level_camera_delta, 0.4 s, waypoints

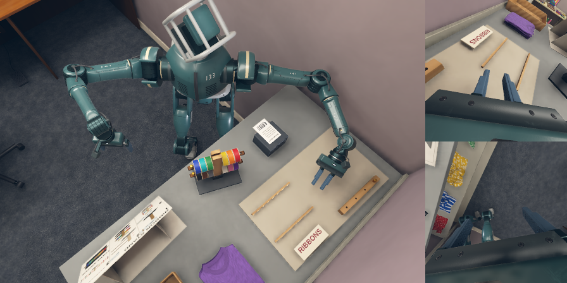R -423 1112 471, 0 100 0, -100 0 7, 110. L 432 1175 327, -48 54 -69, -86 -14 49, 29. Base. Camera 1274, -1 91 41, 100 1 0

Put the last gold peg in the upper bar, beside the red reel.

R500500500 L653508511500456489500
